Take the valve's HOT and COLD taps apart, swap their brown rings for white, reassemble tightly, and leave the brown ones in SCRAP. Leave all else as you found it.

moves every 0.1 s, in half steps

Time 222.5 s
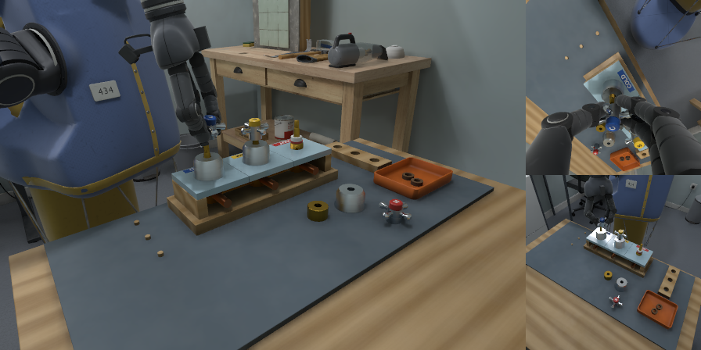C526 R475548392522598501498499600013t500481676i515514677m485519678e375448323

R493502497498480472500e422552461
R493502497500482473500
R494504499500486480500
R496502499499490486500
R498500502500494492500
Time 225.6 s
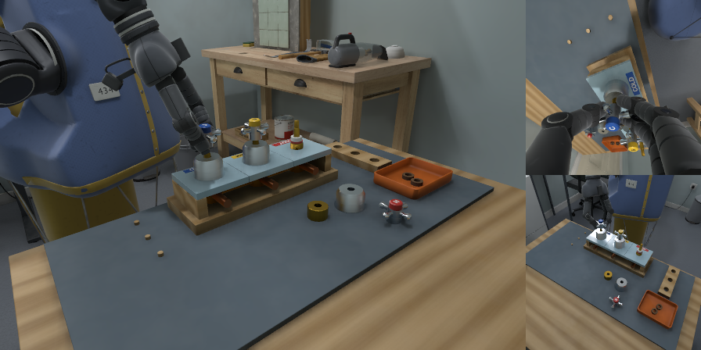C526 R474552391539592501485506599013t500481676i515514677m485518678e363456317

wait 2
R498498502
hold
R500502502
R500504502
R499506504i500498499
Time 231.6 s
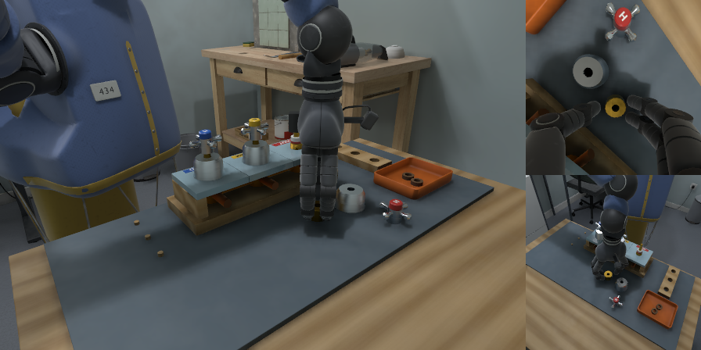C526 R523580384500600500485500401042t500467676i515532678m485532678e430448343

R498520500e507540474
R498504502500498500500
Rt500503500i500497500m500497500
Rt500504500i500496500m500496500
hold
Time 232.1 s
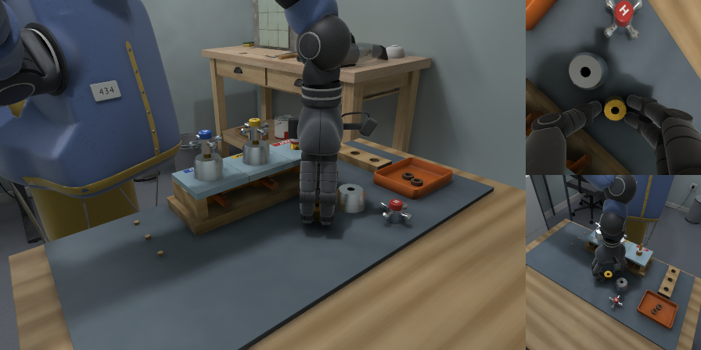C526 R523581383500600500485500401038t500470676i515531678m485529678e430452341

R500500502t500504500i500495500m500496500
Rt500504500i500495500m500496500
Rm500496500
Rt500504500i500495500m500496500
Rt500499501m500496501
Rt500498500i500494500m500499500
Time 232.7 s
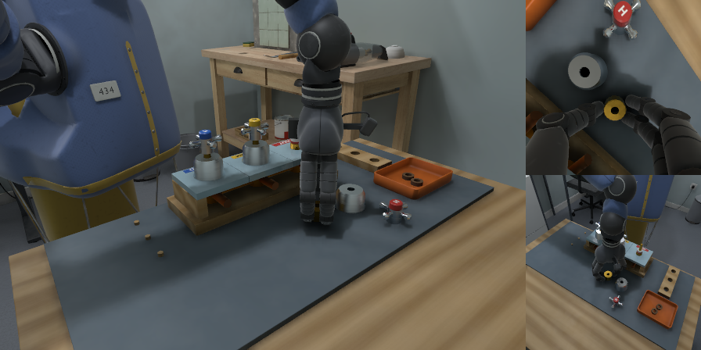C526 R523581383500600500485500401030t500474677i515529679m485524678e430452341

Rm500501500
Ri500494500
Ri500494500
hold
Ri500493499
Ri500492499
hold
hold
Ri500492499
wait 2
Ri500492499
hold
R499502506i500491499
Ri500496498m500499500
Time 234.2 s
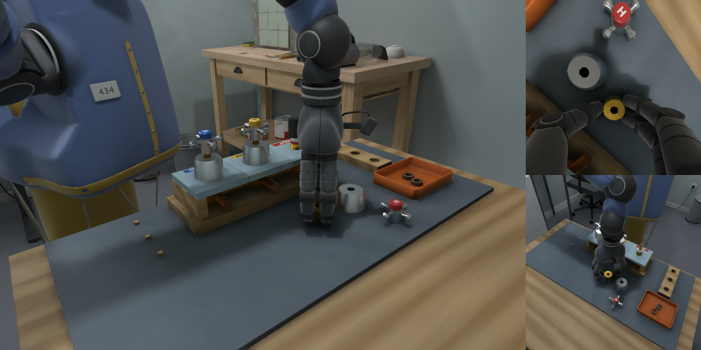C526 R523581383500600499485499401031t500472676i515525680m485525678e430452341

Rt500508498i500489496m500493498
Rt500517494i500483493m500486495
Rt500524491i500478492m500482493
Rt500522491m500484494
hold
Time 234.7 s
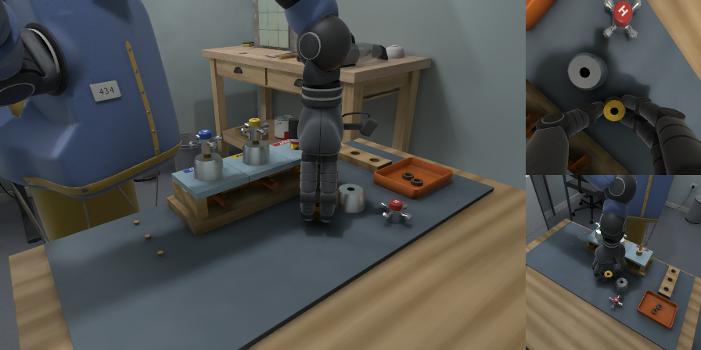C526 R523581383500600500485500401024t500475675i515522678m485521677e430452341

hold
R499474506
R500448508
R498422521
R493410536
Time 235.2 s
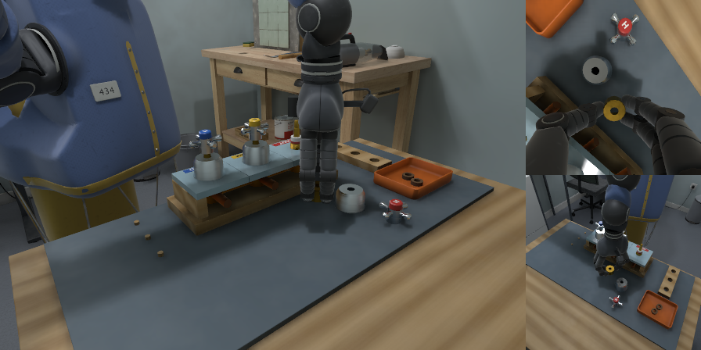C526 R522570386500600500485500401024t500475675i515522678m485521677e428448342

R493410555
R492416567e495456536
R490428578e500458539
R489434584
R489444590
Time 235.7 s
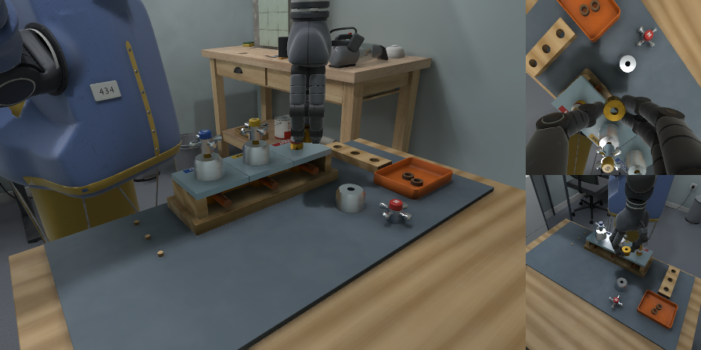C526 R520551404500600500485500401024t500475675i515522678m485521677e425436351

R487454593
R488468586
R491484573
R496508546
R496526521
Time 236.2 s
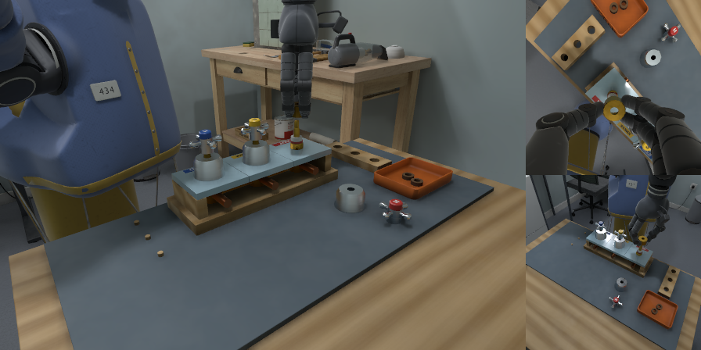C526 R517547422500600500485500401024t500475675i515522678m485521677e430432359

R497522507
hold
hold
hold
hold
hold
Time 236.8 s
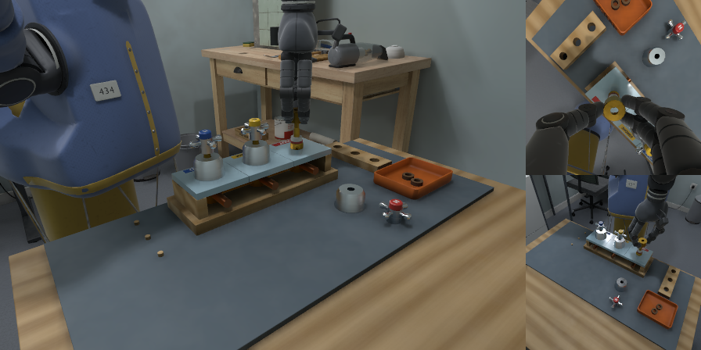C526 R517549422500600500486500401024t500475675i515522678m485521677e431434358

R499508504e504502499
R497516507
R497520507
R499520504
R500526502
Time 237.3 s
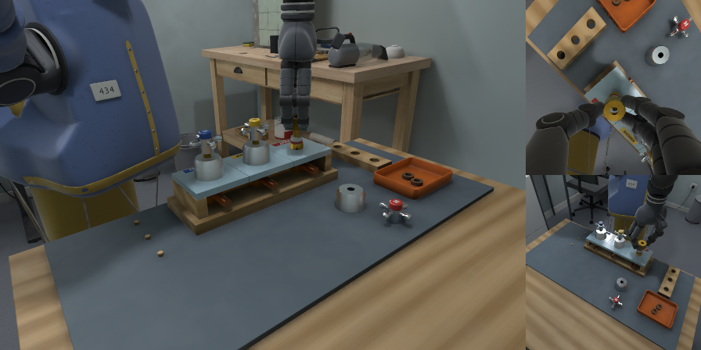C526 R517554422500600500485500401024t500475675i515522678m485521677e432435358

R498532502
R498532502
R498526502
R498514502
hold
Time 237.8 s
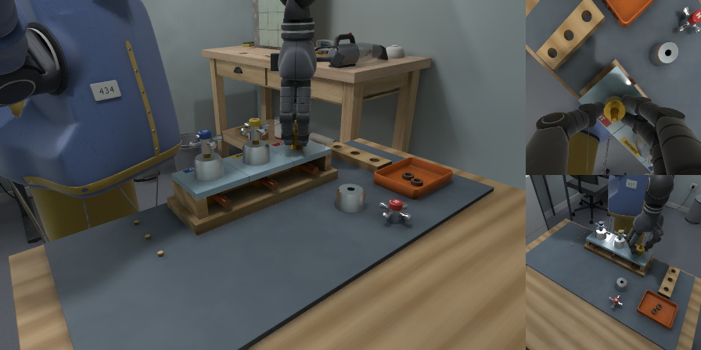C526 R517561422500600500485500401024t500476675i515522678m485521677e435439356

hold
R501498504500528500500t500521492i500477492m500483494
R501498504500558500500t500522491i500476491m500482493e504516489
R501500504500582498500
R499500504500594498500
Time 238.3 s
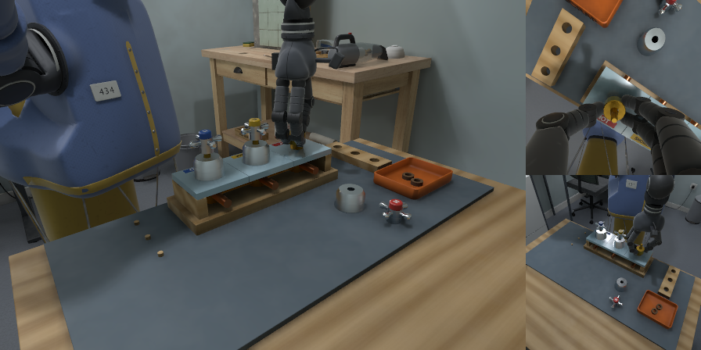C526 R517561422500600500452500412024t500476675i515522678m485521677e436441355

R499498504500598500500t500523491e510526481
R501500504502600500500
R501500504500600500500e509524484
R499498504500600500500
R499500504500600500500
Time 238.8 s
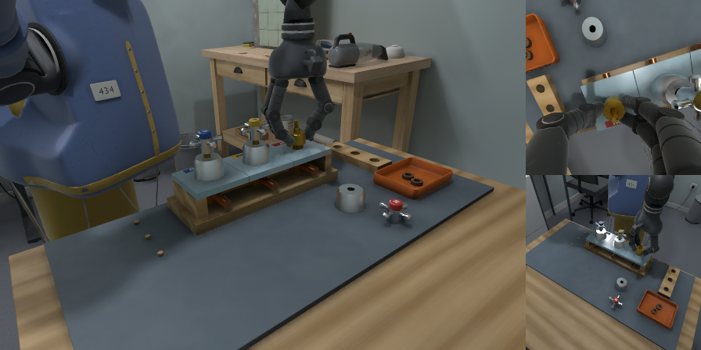C526 R517561422500600500402500482024t500475675i515522678m485521677e438447351

R499500504500600500500e507526484
R499498504500600500500
R499500504500600500500
R499500504500600500500e507524486
R499500504500600500500
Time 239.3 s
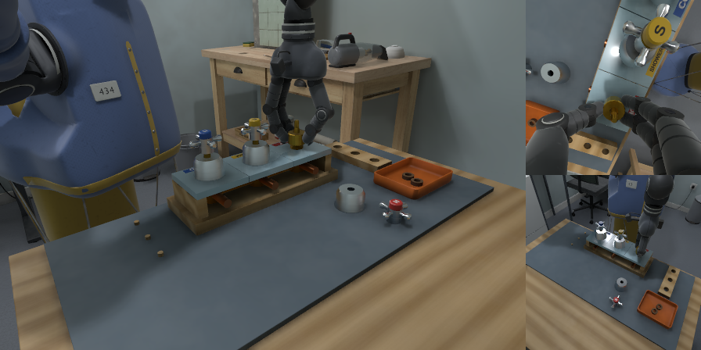C526 R517561422500600500425500566024t500475676i515521678m485521677e440453348

R499500504500600498500
R499500504500600498500e506522489
R499500504500596500500e505514495
R499500506500594500500e497488507
R499500506500594500500e497488505
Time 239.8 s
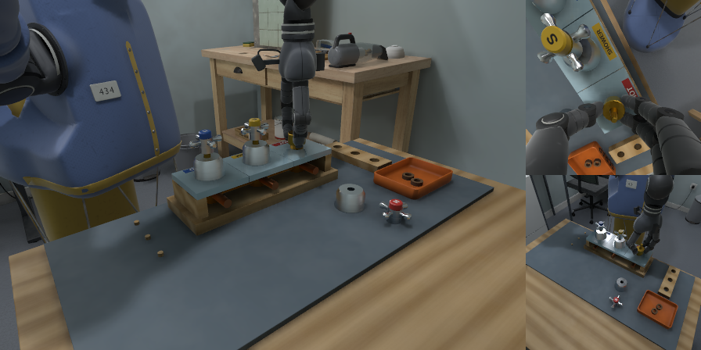C526 R517561421500600500503500600024t500475676i515521678m485520677e441455346

R499498504500598500500
R499498504500598500500t500525490i500479492m500484495e506522489
R499500504500594500500
R497500505500592498500e495490503
R499498506500596498500e491482508
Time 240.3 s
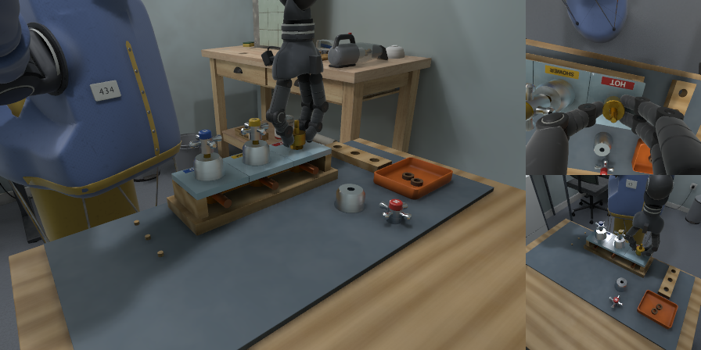C526 R517561421500600500577500563024t500474676i515521678m485520677e441456346

R497500507500598500500
R499500506500592500500e498494502
R499500506500580500500e487456523
R499498506500554500500e485452526
R499498504500524500500
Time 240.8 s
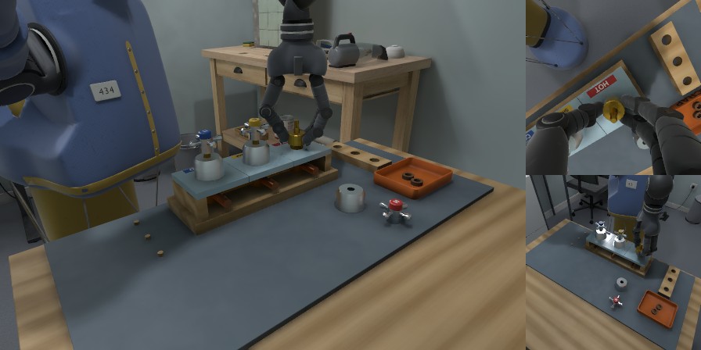C526 R517561422500600500600500495024t500475676i515521678m485521677e438448350

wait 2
Rt500518493i500485495m500488496
Rt500505499i500495499m500496499
Rt500499500i500501500m500501500
Rt500498500i500502500m500502500
R499500504t500497500i500503500m500503500
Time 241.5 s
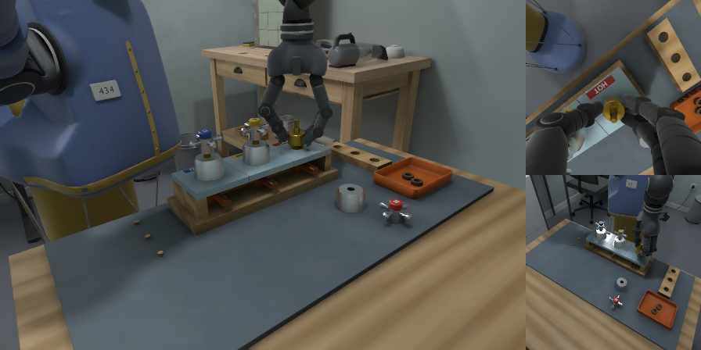C526 R517561422500600500600500492029t500472676i515523678m485523678e438447350

R499500504t500497500i500503500m500503500
Rt500497500i500503500m500503500
Rt500500499
Rt500502500i500502500m500502500
Rt500501500i500503500m500503500
R498496502500494500500
R498492502500470500500t500499500e493490504
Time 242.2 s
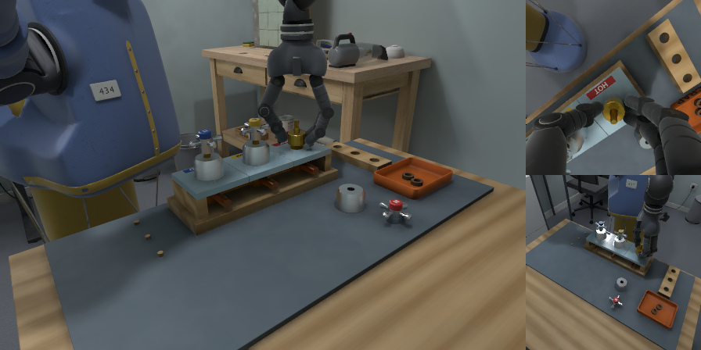C526 R516561422500600500600500494035t500471676i515528678m485528678e438448350

R498488502500440500500e490482508
R498488502500418500500e490480512
R500490502500406500500e492480512
R500494502500402500500e493480514
R500494502500402500500
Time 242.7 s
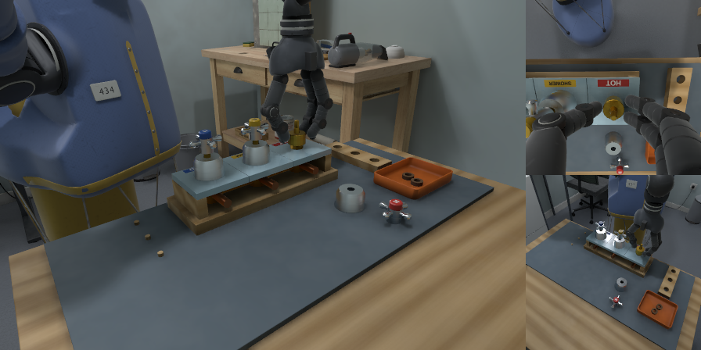C526 R516559422500600500579500561036t500470676i515529678m485529678e435442354

R500498502500400500500e495482513
R500498500500400500500
R500498502500400500500e494478518
R500498502500402500500
R501496504500402500500e494478520
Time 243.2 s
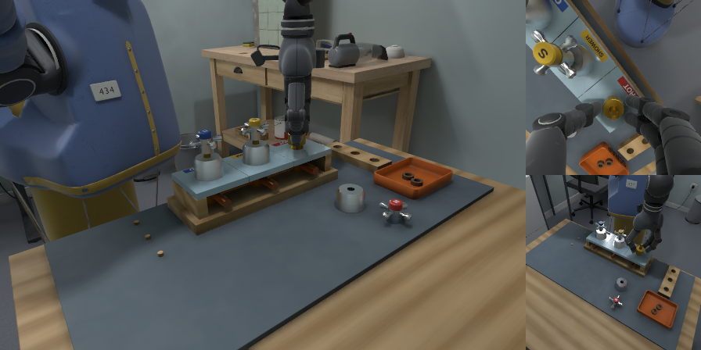C526 R517560422500600500502500600036t500470676i515529678m485529678e433436358

R500496502500400500500
R500498502500396500500e494476522
R500498502500396498500
R501498504500396498500e495476526
R501498504500396500500
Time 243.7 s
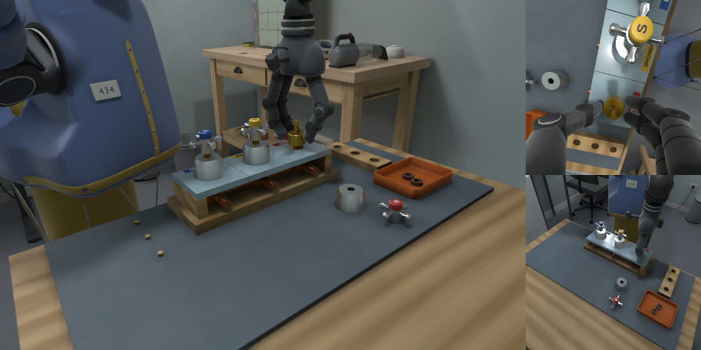C526 R517560422500600500421500562036t500470676i515529678m485529678e431429364

R501496504500396500500
R499498504500398500500e494478528
R499498504500398500500
R499496504500396500500
R501496504500396500500e494476528
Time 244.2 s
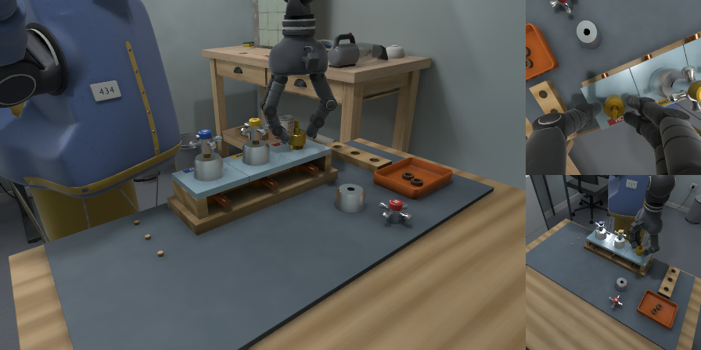C526 R517559422500600500404500473036t500470676i515529678m485529678e430423371

R498498502500396500500
R499498504500396500500e495476532
R498498502500396498500
R499496504500396498500e493478532
R497496503500396500500
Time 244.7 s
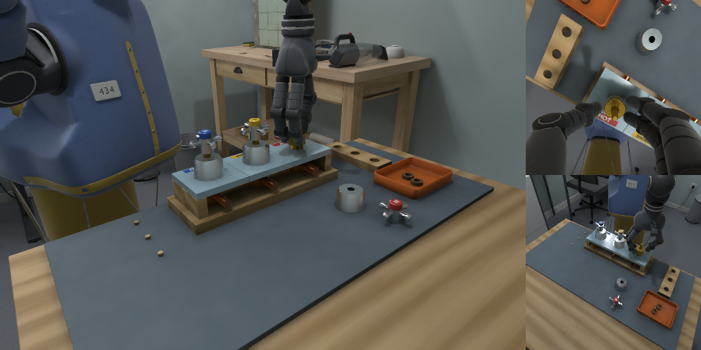C526 R517559422500600500465500406036t500470676i515529678m485529678e427416381

R497498503500396500500e495480536
R498500502500396500500
R498500502500396500500
R498502502500400500500
R498504502500412500500e509508492
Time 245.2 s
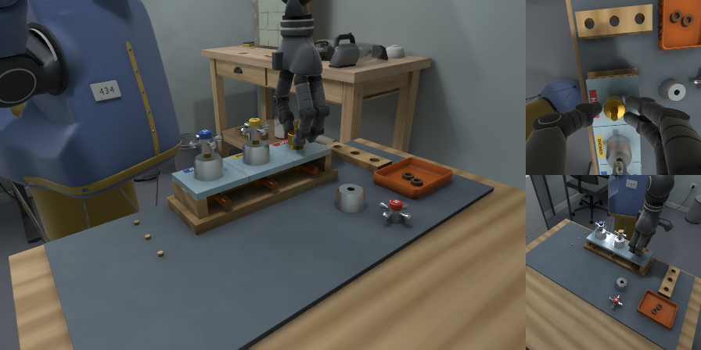C526 R517560422500600500554500416036t500470676i515529678m485529678e426411390

R498504502500428500500t500504500i500494499m500496500e513526456
R500502500500458500500
R500500500i500494500m500496501e507512484
Rt500499500i500495500m500496500e505508495
Ri500496500m500495500
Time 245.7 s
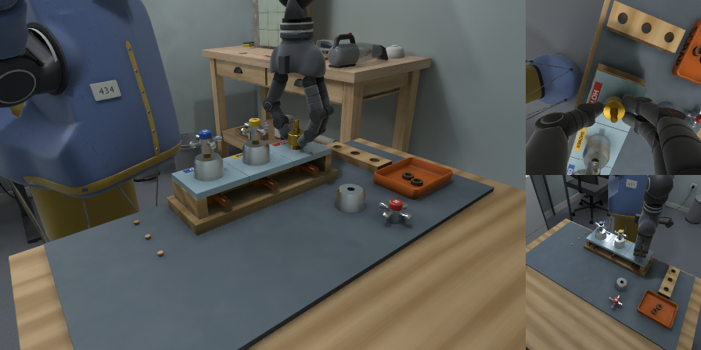C526 R516561422500600500579500439029t500473676i515523678m485525678e427414384

Rt500500501i500499499m500499499
Rt500511497i500492497m500492497
Rt500521492i500485494m500484494
R499498504500506500500t500526489i500479492m500479492
R499498504500532500500
